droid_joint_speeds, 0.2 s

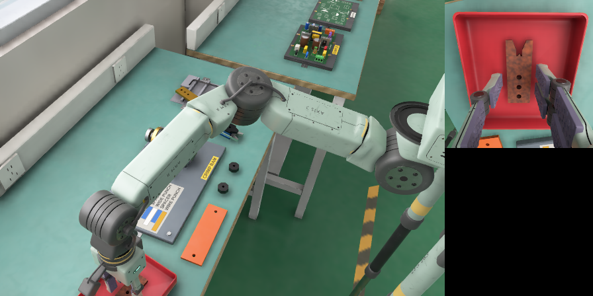R joints -9 105 -101 78 -73 82 0, 635 443 38, 0 1 -100, 100 -9 0, 44. Torso joints 614. Base. Camera 344 685 806, 28 -64 -71, -89 -46 6

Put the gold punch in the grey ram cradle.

[0.11, 0.15, 0.15, 0.02, 0.12, 0.17, -0.15, 0.64, 0.000, 0.000, 0.000, 0.00]
